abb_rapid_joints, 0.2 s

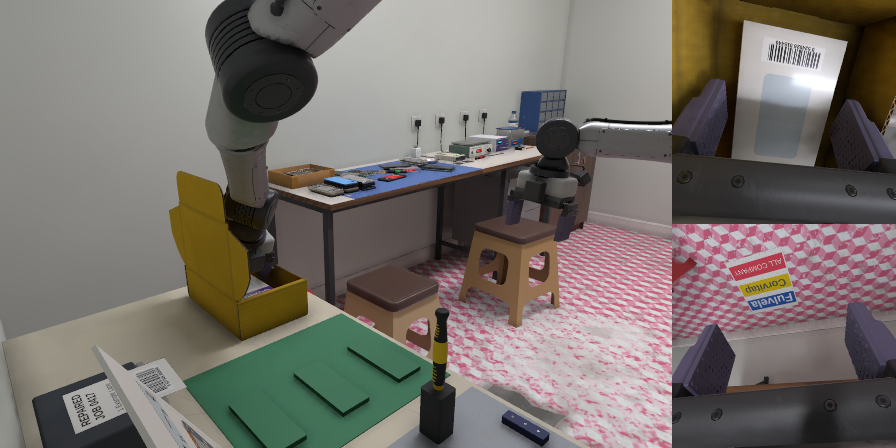R joints 24 16 -52 89 31 -86 118, 440 -66 122, 4 10 -99, -93 -35 -7, 94. L joints 41 45 -80 50 53 -30 -129, 542 512 52, 38 18 -91, 41 -91 0, 87. Torso joints 582. Base. Camera -277 540 403, 92 -25 -30, -27 -96 -2
T_ROB_R: MoveAbsJ [23.9,16.4,-51.8,88.9,30.6,-86.0,117.6], vmax, fine, tool0;
T_ROB_R: g_MoveTo 94.0;
T_ROB_L: MoveAbsJ [41.1,45.1,-79.8,50.4,53.0,-30.0,-129.3], vmax, fine, tool0;
T_ROB_L: g_MoveTo 87.4;
Set_torso [582.5];
Set_base [0.0,0.0,0.0];

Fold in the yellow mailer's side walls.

T_ROB_L: MoveAbsJ [41.8,48.3,-79.3,56.4,51.4,-32.9,-126.4], vmax, fine, tool0;
T_ROB_L: g_MoveTo 47.4;
Set_base [0.1,-0.2,0.0];
